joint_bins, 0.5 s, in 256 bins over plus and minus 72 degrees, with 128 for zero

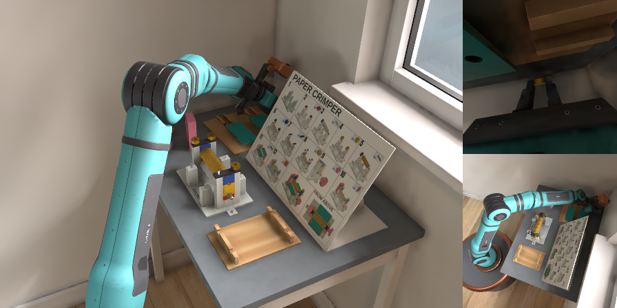R joints -27 29 90 -64 31 85, 980 343 28, 78 -14 -62, 17 99 0, 22. Camera -136 -617 903, 54 59 -60, 73 -68 0

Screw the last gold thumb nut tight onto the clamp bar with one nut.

123 106 149 131 124 122 0
